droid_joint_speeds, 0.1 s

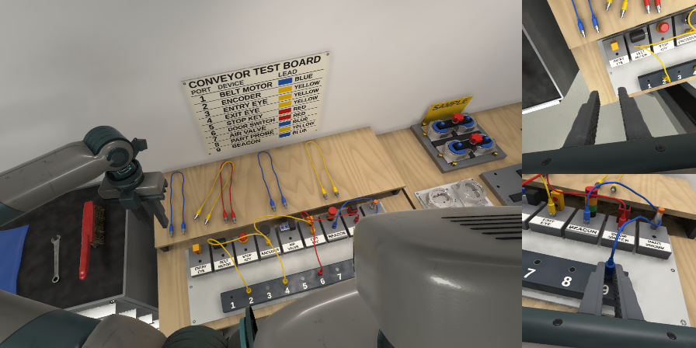R joints -23 53 -67 128 -69 -66 98, 257 -240 920, 86 8 -50, 9 -100 0, 14. L joints 117 65 -121 126 102 -85 47, 427 361 1210, -16 3 -99, -17 -99 0, 30. Torso joints 935. Base. Camera 78 122 1861, 54 -7 -84, -23 -97 -6

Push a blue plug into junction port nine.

[0.01, -0.03, 0.00, -0.07, -0.02, 0.03, 0.04, 1.00, 0.00, 0.00, 0.00, 0.00, 0.00, 0.00, 0.00, 0.77, -0.001, 0.000, 0.000, 0.00]
